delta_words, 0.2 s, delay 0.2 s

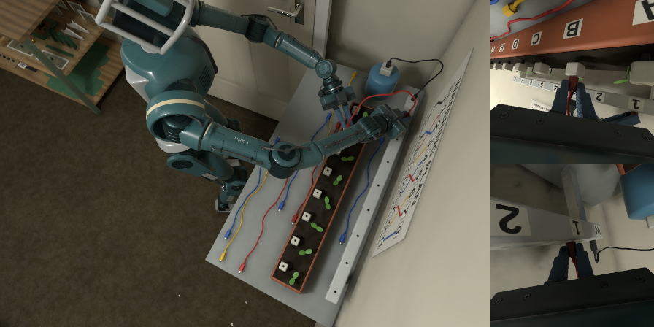R 407 1057 586, 75 50 43, -49 -1 87, 14. L 221 1099 596, 32 51 -80, 93 0 37, 14. Base. Camera 2026, -12 92 38, 99 13 0

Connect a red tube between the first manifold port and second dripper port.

R left 1 up 1 tipaway 0 open 16 L left 1 up 1 tipaway 0 open 16 B500500500
